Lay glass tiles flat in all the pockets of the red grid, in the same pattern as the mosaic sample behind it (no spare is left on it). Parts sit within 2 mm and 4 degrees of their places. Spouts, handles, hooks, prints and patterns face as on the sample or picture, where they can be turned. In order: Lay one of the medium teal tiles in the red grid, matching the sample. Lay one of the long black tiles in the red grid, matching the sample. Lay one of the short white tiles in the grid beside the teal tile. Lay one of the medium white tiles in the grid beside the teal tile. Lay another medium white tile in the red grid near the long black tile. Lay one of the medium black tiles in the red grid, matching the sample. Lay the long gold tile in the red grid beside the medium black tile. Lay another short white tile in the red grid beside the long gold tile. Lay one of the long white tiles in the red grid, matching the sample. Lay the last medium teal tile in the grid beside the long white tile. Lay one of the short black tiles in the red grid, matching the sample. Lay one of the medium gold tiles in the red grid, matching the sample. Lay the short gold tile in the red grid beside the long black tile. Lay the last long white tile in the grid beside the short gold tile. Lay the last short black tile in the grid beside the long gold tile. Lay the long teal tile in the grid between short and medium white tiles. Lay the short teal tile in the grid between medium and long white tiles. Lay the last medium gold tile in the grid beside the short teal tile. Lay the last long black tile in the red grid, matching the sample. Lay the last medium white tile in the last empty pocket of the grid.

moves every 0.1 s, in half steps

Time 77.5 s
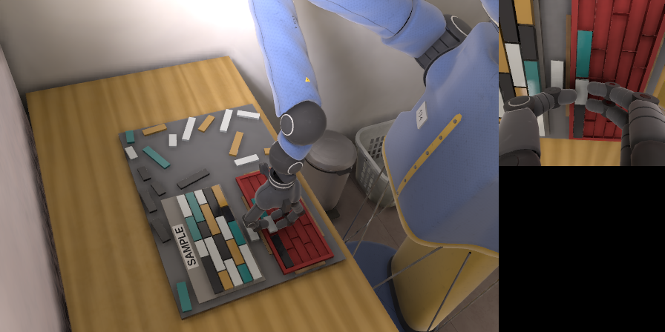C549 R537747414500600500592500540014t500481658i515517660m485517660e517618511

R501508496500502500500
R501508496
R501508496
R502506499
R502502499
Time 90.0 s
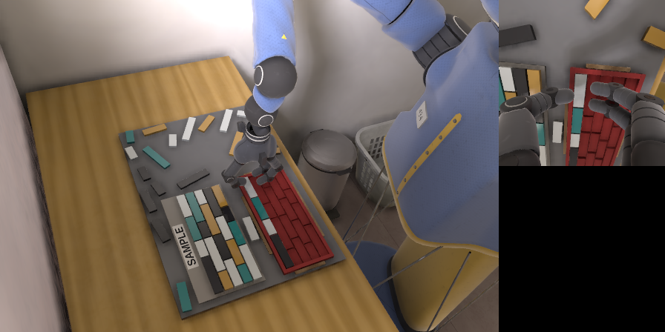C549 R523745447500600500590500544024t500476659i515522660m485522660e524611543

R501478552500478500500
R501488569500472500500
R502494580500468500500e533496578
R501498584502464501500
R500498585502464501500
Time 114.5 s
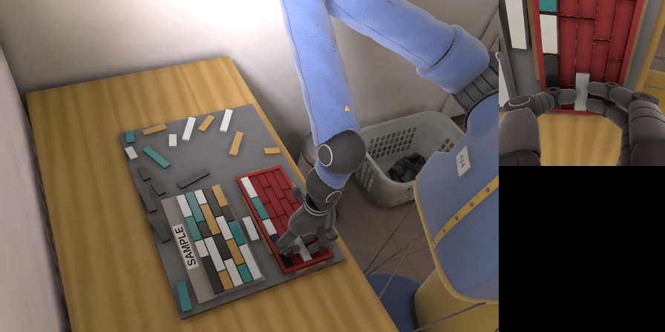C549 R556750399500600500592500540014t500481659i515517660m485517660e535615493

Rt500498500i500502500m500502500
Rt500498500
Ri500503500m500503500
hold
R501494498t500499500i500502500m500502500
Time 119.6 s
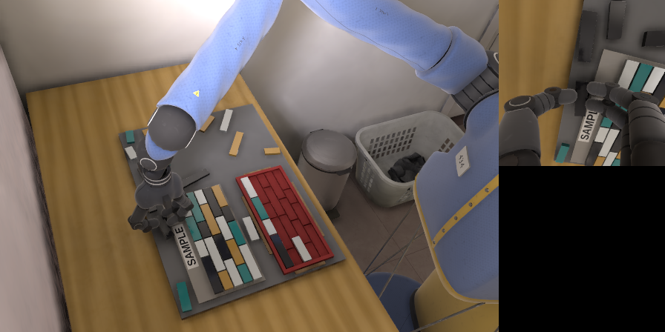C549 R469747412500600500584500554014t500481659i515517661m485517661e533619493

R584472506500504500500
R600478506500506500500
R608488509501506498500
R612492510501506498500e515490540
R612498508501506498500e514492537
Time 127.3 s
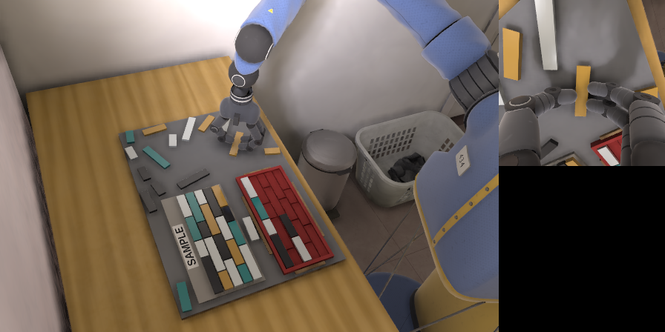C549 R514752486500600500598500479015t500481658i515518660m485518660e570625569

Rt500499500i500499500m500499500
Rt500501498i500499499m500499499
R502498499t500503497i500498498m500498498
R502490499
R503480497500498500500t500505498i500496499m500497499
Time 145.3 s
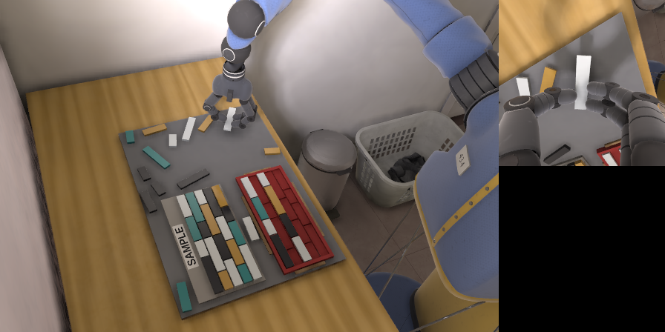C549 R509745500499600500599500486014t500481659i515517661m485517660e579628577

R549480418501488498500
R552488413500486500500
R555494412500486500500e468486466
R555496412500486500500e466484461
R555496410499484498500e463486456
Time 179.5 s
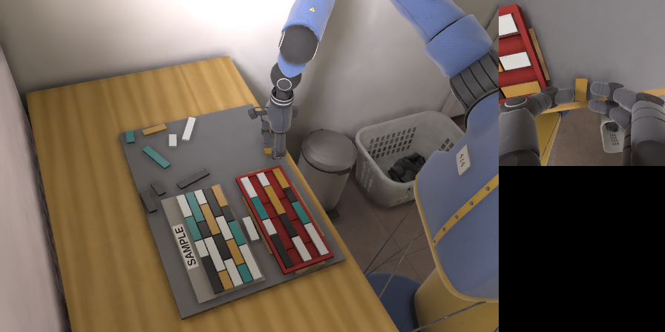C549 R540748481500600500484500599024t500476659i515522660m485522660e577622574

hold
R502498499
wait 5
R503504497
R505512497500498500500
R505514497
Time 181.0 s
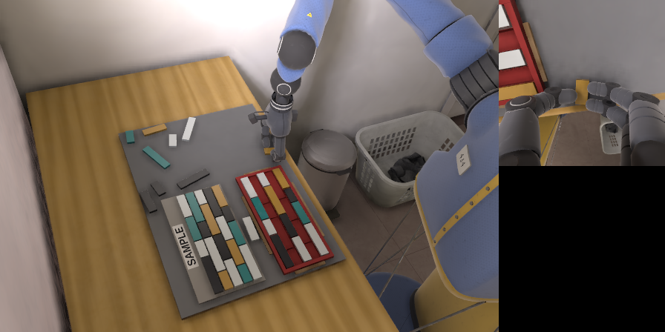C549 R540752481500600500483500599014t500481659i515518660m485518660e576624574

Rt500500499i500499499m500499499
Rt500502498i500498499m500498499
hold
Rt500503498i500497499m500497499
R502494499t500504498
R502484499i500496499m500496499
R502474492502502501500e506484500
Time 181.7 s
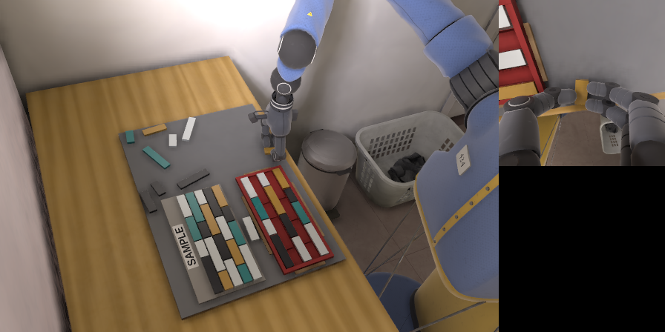C549 R540751481500600500483500599014t500480659i515517660m485517660e577624574

R504468480502508501500t500505498m500496498e500478492
R507466462500516500500e490478478
R509470446500522500500e477478466
R509478432500528500500e463480454
R511484420500534500500e454482443
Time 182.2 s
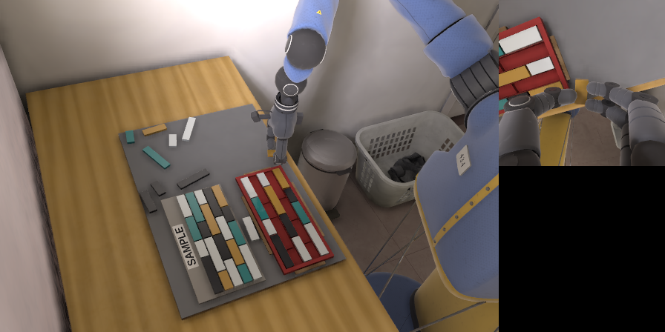C549 R542743470500600500500500600014t500480659i515517660m485517660e571616565

R512490416500536500500e451486438
R514494415500536500500e451488434
R514496417500536500500e451492434
R514496417500536500500e453494432
R514498417498536501500e457496431
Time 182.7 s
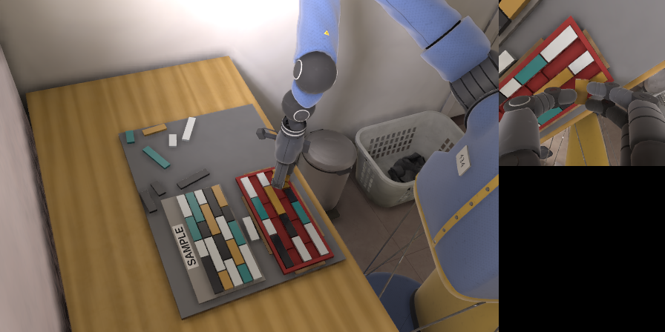C549 R545742447500600501534499594014t500480659i515517660m485517660e557611544

R514500417498536501500
R512498416500536500500
R512498416500536500500
R512498416498536499500e467502426
R513498418498536499500e471500427
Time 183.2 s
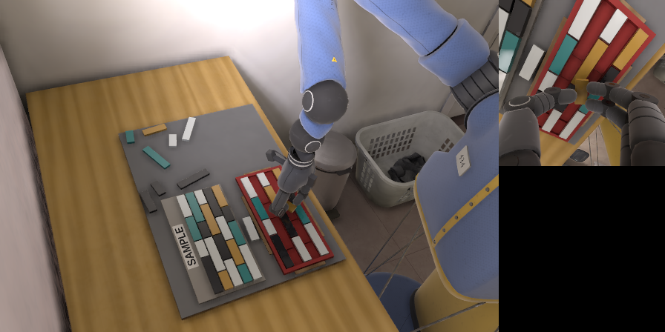C549 R548742424500600501564499577014t500480659i515517660m485517660e545610521

R513498418499536502500e470506425
R513502414499536502500e469512422
R511506418498534499500e474512426
R510510422498532499500
R511512434499528502500
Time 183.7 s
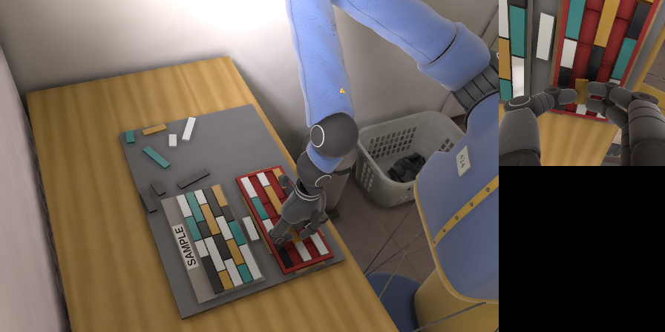C549 R551744402500600501585499552014t500480659i515517660m485517660e538611499

R509516446499524502500
R507512462500516500500
R504508478498508499500
R505504489498504501500
hold
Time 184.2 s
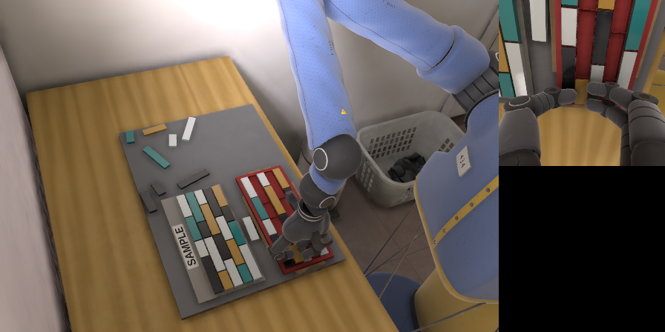C549 R552747394500600500592500540014t500480659i515517660m485517660e534615489

hold
R501498498
hold
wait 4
R502500499
R503504497500502500500
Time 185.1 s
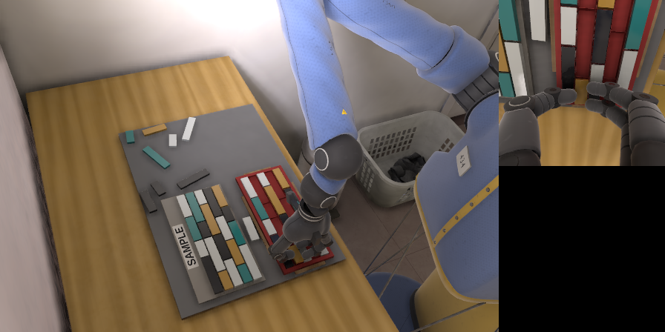C549 R552748394500600500592500540014t500480659i515517660m485517660e534615490

R503506497
R501504498
R502502499
R502500499
hold
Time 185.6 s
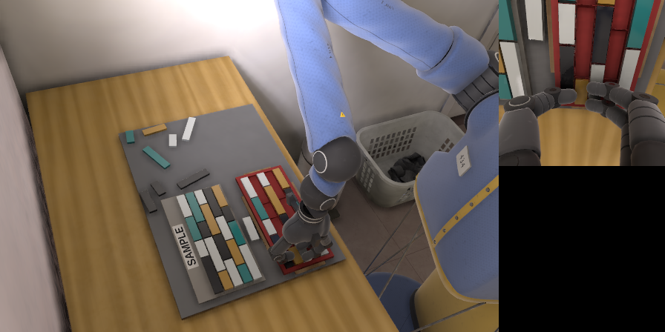C549 R552749393500600500592500539014t500480659i515517660m485517660e534617489

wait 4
Rt500502499i500498499m500498499
Rt500499500i500499500m500499500
Rt500498500i500502500m500502500
Rt500498500
Rt500499500i500503500m500503500
hold
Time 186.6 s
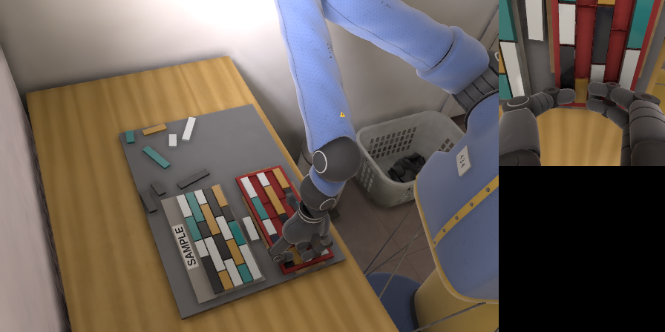C549 R552749393500600500592500539018t500478659i515519660m485519660e534616489

R502494499t500497500i500504500m500504500
R502486499
R496476505e511482512
R489468516502502501500
R477472535500506500500
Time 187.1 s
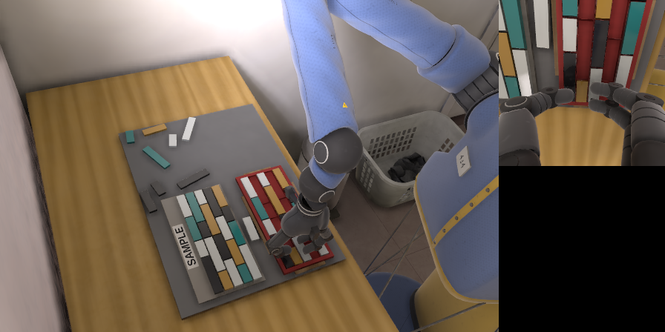C549 R550744396499600500592500538024t500476659i515522660m485522660e536613492

R462484553500510500500
R450492573500512500500
R442496583500512500500e521508592
R439498586502512501500e524506590
R440498585502514501500e523512584
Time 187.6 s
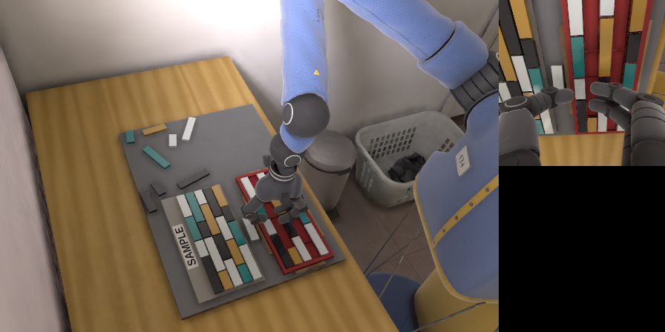C549 R535743418500600500596500528024t500476659i515522660m485522660e541613514

R440498585502514501500e526512583
R439498586502512501500e529510579
R439496586502512501500e530510577
R439496588502514501500e529512571
R439496586501514502500e529512565
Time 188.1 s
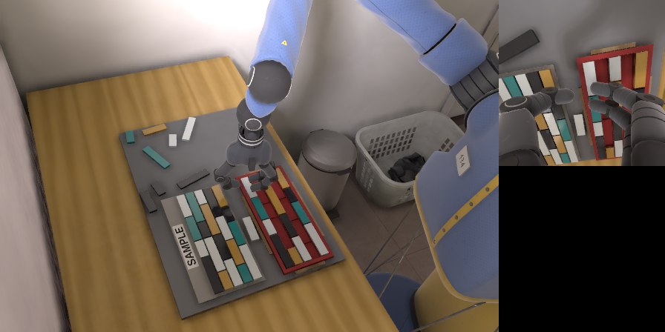C549 R518743442501600500599499515024t500476659i515522660m485522660e549616536

R440498585501514502500e528514560
R440496585501514502500e528514554
R439498586502514501500e525514549
R439496586502512501500e524514545
R439498586502512501500e522514540
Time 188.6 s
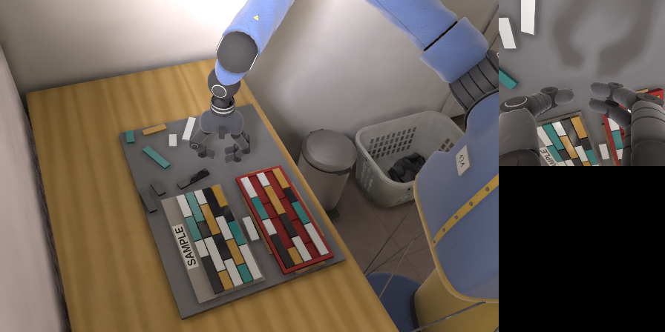C549 R502742464500600500600500504024t500476659i515522660m485522660e557619550

R439498586501514502500e519514535
R439500586501514502500e516514530
R440504585501514502500e512518524
R444508579502512501500e507518519
R451510569502510501500
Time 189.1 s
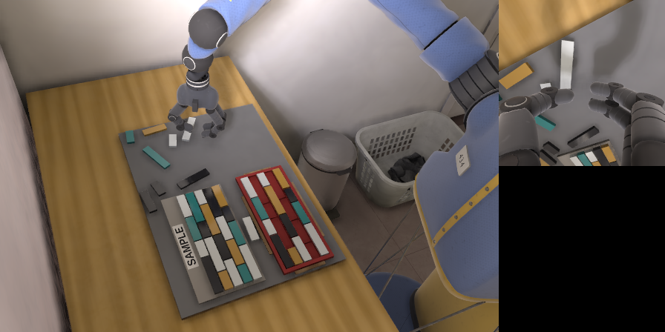C549 R484744490501600500600499490024t500476659i515522660m485522660e561623558

R463514554501508502500
R475512536501506502500
R486506519
R494502507
hold
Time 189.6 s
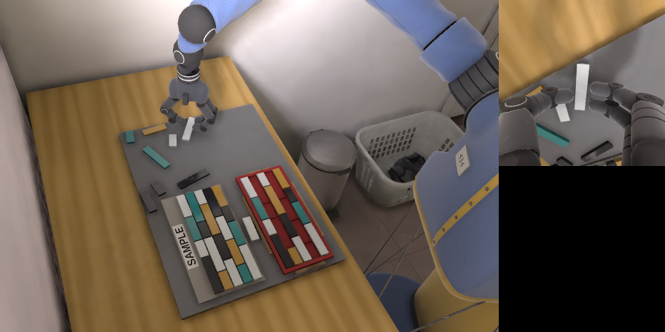C549 R479747498500600500599500487024t500476659i515522660m485522660e561626560

hold
R502496499
R502496499500502500500
hold
hold
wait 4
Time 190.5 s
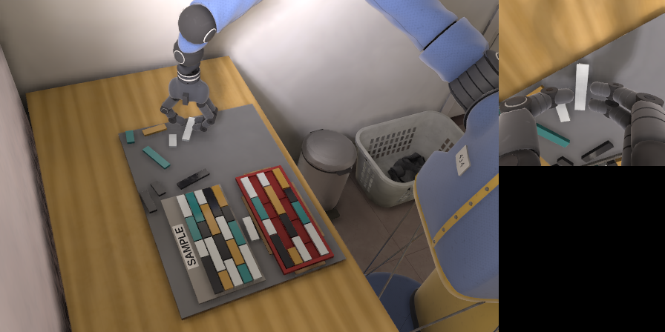C549 R479747498500600500599500486024t500476659i515522660m485522660e561626560

R502506499
R502514499
R501516498
R501512498t500507500i500495500m500495500
R502506499
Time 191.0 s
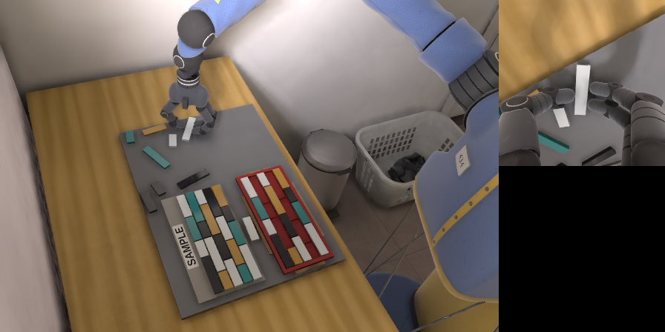C549 R478751498500600500599500486019t500479659i515520661m485520660e561628560

Ri500494500m500495500
R502498499t500504500i500494500m500495500
Rt500499499i500499499m500499499
Rt500501497i500498498m500498498
Rt500503496i500497497m500497497
R502496499m500498499
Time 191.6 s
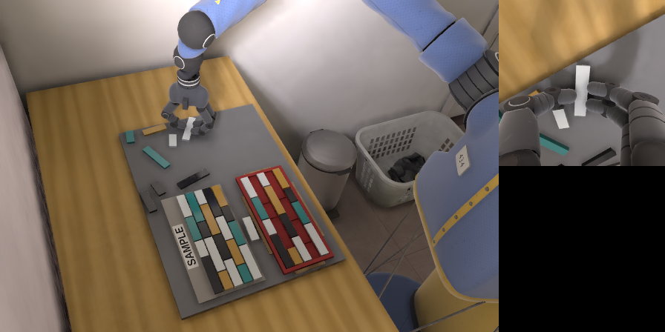C549 R479752498500600500599500486014t500480658i515517660m485517660e560628560

R502488499t500505498i500497499m500497499
R503478497500498500500
R510468486e503486497
R520464473502496501500t500504498e502480492
R536468454502492501500e500482492
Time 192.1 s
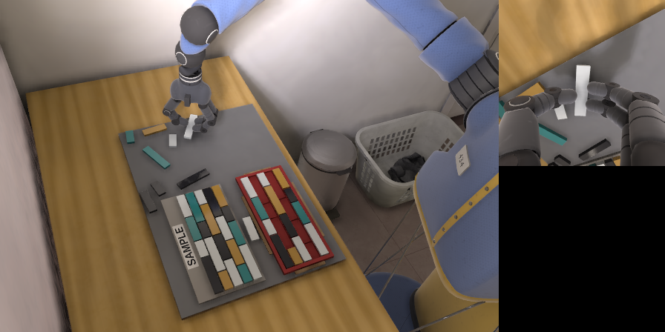C549 R481746496500600500599500488014t500481659i515517660m485517660e562625559

R548472437500488500500e500484492
R557482425500486500500e495490488
R563488420501486498500e490490483
R564492415501486498500e486490477
R564496415498484499500e484492475
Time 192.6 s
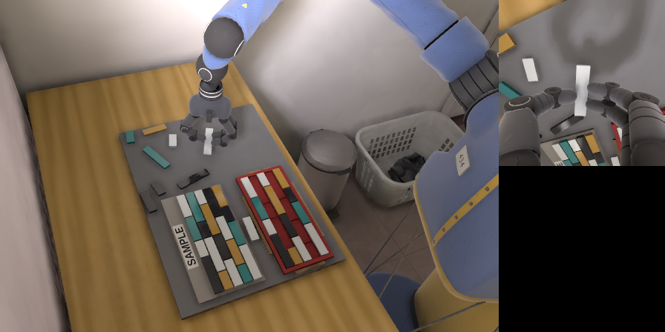C549 R495742476499600501600501500014t500481659i515517660m485517660e560620555

R566498415498484499500
R564496417499486498500
R564498417501486498500
R564498415500484500500e474492459
R566498415498484499500e476490455
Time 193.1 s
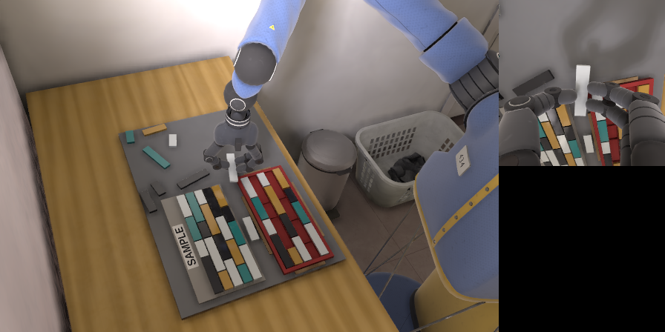C549 R513742453499600501599501515014t500481659i515517660m485517660e554617544

R566496417499486498500e476492455
R566498417499486498500e473494448
R564498417499484498500
R564500417498484499500
R564504417500486500500
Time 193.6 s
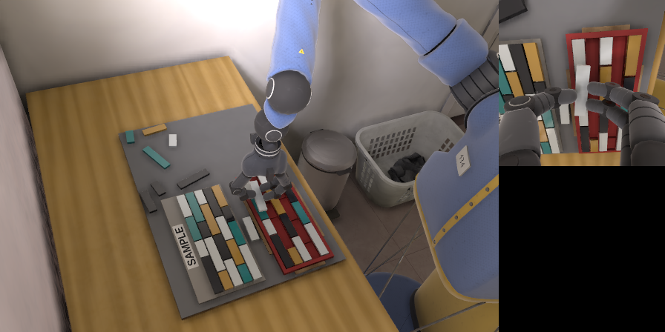C549 R528742433500600501596500528014t500481659i515517660m485517660e546614528

R560508422501486498500e470500431
R557510427499486498500e473502434
R546514441498490499500e478508448
R536514454498492499500
R525512472
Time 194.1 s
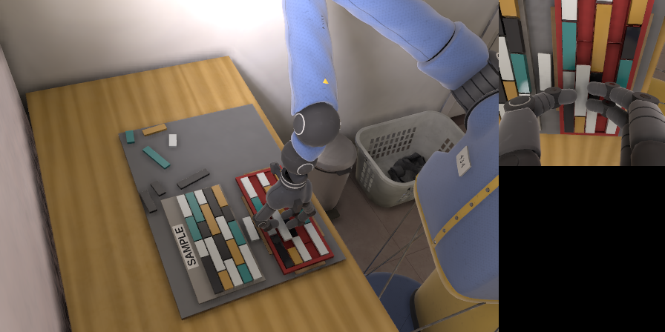C549 R544746413500600501592500539014t500481659i515517660m485517660e539614510

R513506485500498500500
hold
R504498495
hold
R501498498
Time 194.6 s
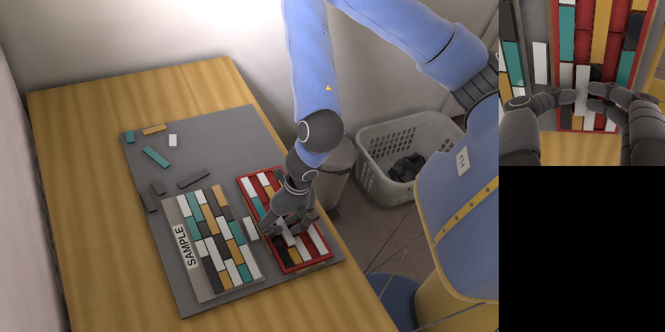C549 R545747411500600501592500540014t500481659i515517660m485517660e538615507

hold
hold
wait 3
R501500498
R499502498
R499504498
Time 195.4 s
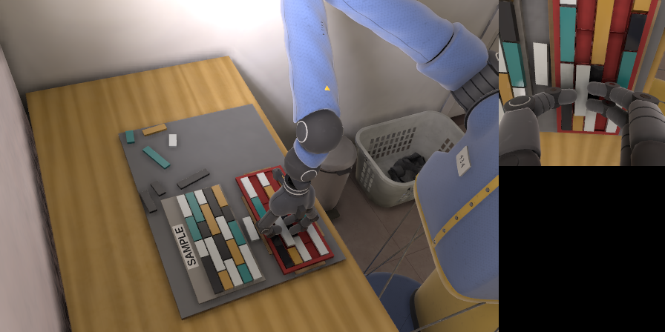C549 R545748411500600500592500540014t500481659i515517660m485517660e538615507

R501504498
hold
R503500497
R503500497
hold
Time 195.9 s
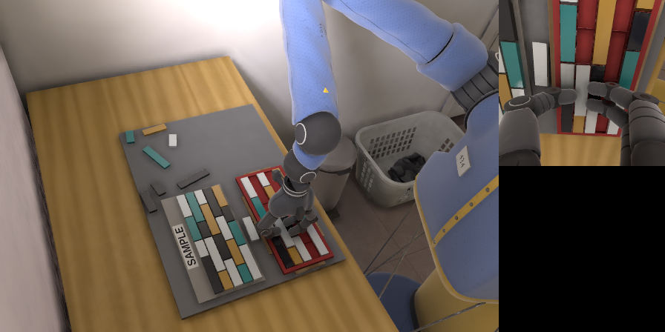C549 R545749410500600500592500540014t500481659i515517660m485517660e538616507

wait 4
Rt500502499i500498499m500498499
Rt500501500i500499500m500499500
Rt500498500i500502500m500502500
hold
Rt500498500
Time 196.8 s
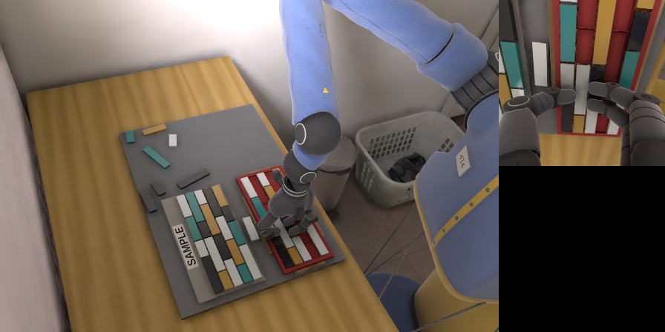C549 R545749410500600500592500540017t500479659i515519660m485519660e538616507

hold
R501494498t500498500i500502500m500502500
R501486498t500499500
R496476501
R484468506
R463472514499496502500
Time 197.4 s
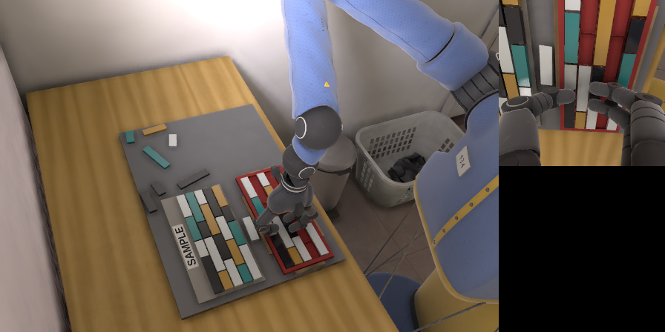C549 R543745411500600500592500540020t500478659i515521660m485521660e539614509

R439484522499494502500e513494533
R423494528500494500500e509502532
R412496531499492502500e507508533
R407498533499492502500e506510531
R405498533499492502500e505508526
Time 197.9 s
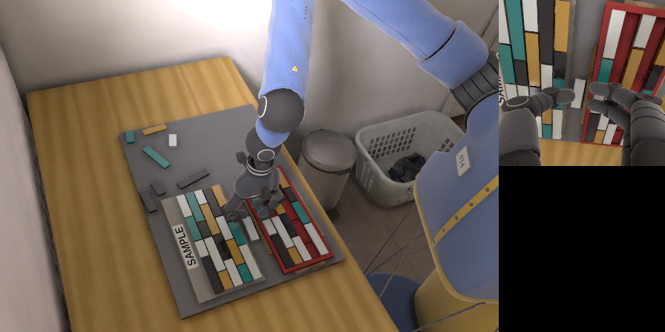C549 R524743418499600499589501546021t500478659i515521660m485521660e542614517

R407498533499492504500
R407496533499492504500
R407496533501492504500
R405498533501492504500e498506501
R405500533499492504500e496508499
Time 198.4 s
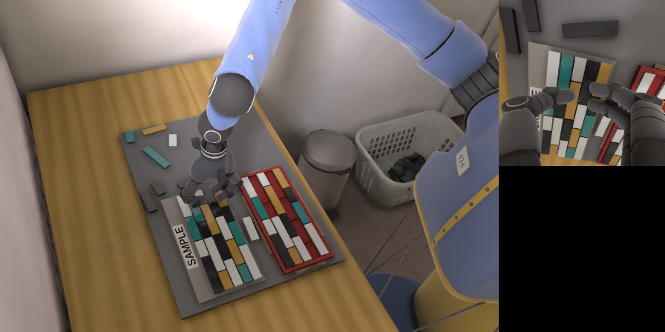C549 R497743428498600498585502553021t500478659i515521660m485521660e542616520

R405500533499492504500e493512496
R409504532499492504500e490516493
R414508529499494504500e487520488
R426512526499494504500
R442514521501494504500
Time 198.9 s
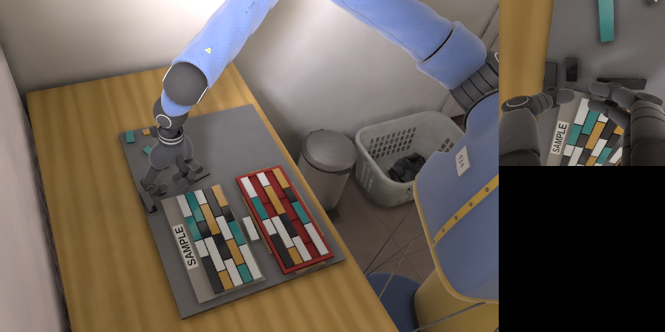C549 R472745438497600497581504559021t500478659i515521660m485521660e540619519

R461512514
R479508506
R491502502499500502500
hold
hold
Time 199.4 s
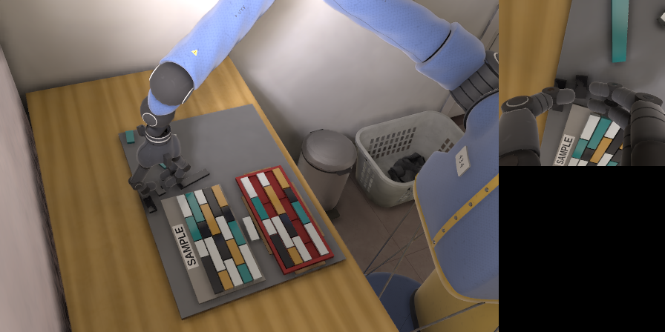C549 R464748441496600497580505560021t500478659i515521660m485521660e539621517

hold
R501498498
hold
hold
hold
R502504499500498500500
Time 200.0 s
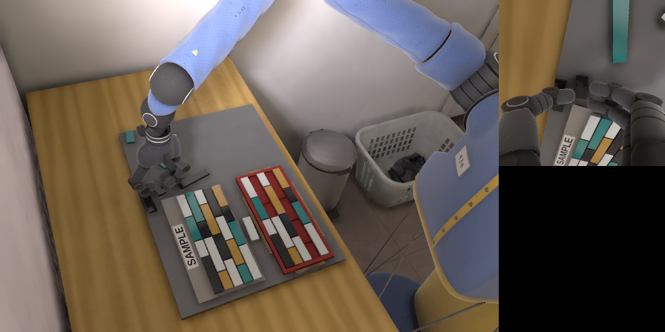C549 R464748441496600497579505561021t500478659i515521660m485521660e539621517

R503514497
R503516497502498501500
R501512498t500505500i500495500m500496500
R501506498t500506500m500495500
R502502499i500495500m500495500
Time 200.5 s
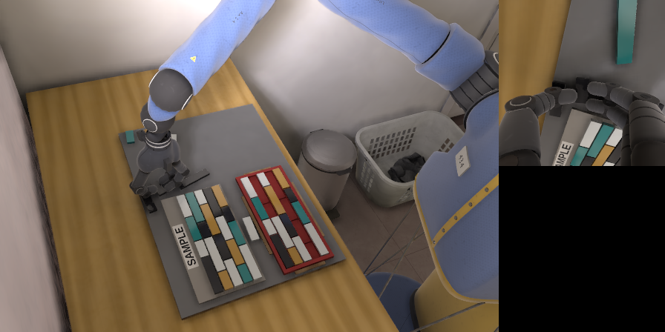C549 R463752441496600497579505562014t500481659i515518661m485518660e537623516

Rt500499500i500499500m500499500
Rt500501498i500498499m500499499
Rt500503497i500497498m500497498
Rm500498499
R502496499i500498499
